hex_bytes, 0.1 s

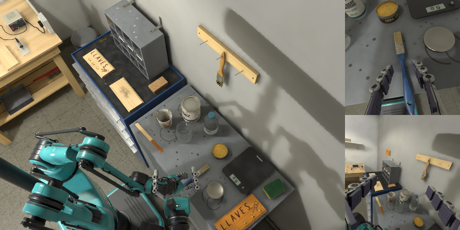R -81 989 325, -7 7 99, 100 5 7, 116. L -49 1473 426, 48 80 37, 61 0 -79, 50. Camera 1509, -8 87 48, 100 9 0

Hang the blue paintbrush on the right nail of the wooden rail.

8008008008008008000017F77FC813800800800927
